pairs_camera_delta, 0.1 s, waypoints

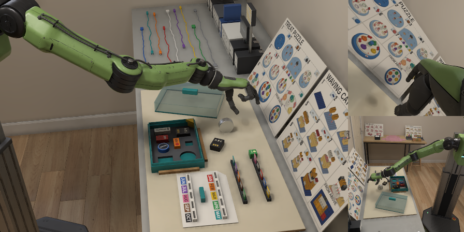R 252 -35 1599, 44 85 29, 90 -43 -11, 42, tips 15 7 124, 15 86 125, 6 44 74, -10 40 66. Base. Camera 1789, -5 -83 -55

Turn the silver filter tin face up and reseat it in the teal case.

position x=-10 y=+3 z=+0 rotation rx=-4.3 ry=+0.8 rz=+3.4 grip=+1 thumb thumb_x=+0 thumb_y=+0 thumb_z=+0 index index_x=+0 index_y=+0 index_z=+0 middle middle_x=+0 middle_y=+0 middle_z=+0 ring ring_x=+0 ring_y=+0 ring_z=+0 | base forward=+0 left=+0 turn_left=-0.1
